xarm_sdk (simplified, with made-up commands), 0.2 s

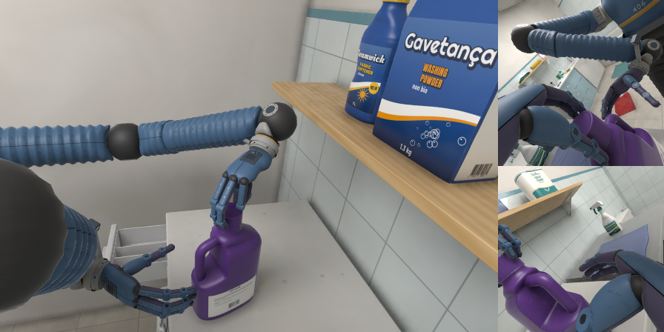R 657 -24 160, 96 25 -10, 25 -97 0, 116, tips 15 -27 139, 23 111 142, 6 111 142, -11 112 137. L 767 -4 275, -21 -20 -96, 68 68 -29, 55, tips 15 -5 146, 23 -75 143, 5 -75 144, -10 -36 57. Camera 646 -496 675, 26 84 -48, 96 -25 8
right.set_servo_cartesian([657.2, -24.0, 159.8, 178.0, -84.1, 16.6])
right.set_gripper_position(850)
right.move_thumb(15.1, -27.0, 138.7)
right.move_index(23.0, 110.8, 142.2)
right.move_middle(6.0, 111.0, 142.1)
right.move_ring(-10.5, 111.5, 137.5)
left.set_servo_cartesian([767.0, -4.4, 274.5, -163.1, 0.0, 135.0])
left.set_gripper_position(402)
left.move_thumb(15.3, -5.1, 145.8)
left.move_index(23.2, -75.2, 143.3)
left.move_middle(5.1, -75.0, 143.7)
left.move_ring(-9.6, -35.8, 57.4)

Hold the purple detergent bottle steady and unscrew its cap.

right.set_servo_cartesian([685.7, -16.1, 156.0, 177.9, -84.0, 18.0])
right.move_index(23.1, 110.7, 142.2)
right.move_middle(6.1, 110.9, 142.1)
right.move_ring(-10.6, 111.5, 137.5)
left.set_servo_cartesian([767.6, -3.6, 273.6, -163.1, -0.1, 135.0])
left.set_gripper_position(289)
left.move_thumb(18.0, -54.5, 143.1)
left.move_index(20.0, -43.9, 132.7)
left.move_middle(5.6, -45.7, 131.3)
left.move_ring(-9.1, -35.2, 57.9)
